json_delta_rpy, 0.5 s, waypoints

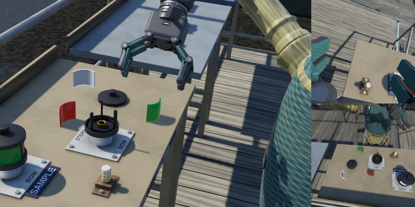R 472 149 310, 4 77 -64, 100 -3 3, 112. Camera 272 935 722, 20 -84 -50, -96 -27 8

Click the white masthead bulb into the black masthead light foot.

{"arm": {"position": {"x": 9.5, "y": 5.0, "z": -38.5}, "rotation": {"roll": -7.3, "pitch": 5.8, "yaw": -8.8}}}
